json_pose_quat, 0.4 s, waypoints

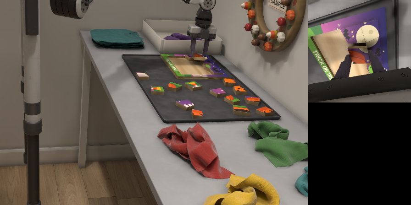R 815 246 57, 0 0 -100, 100 -3 0, 44. Base. Camera 53 -1532 663, 29 87 -41, 96 -27 11
{"arm": {"position": [0.815, 0.246, 0.057], "rotation": [0.002, -0.718, -0.696, -0.001], "gripper": 0.044}, "base": [0.000, 0.000, 0.000]}

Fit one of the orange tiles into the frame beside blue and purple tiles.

{"arm": {"position": [0.816, 0.249, 0.056], "rotation": [0.003, -0.709, -0.706, 0.000], "gripper": 0.036}}
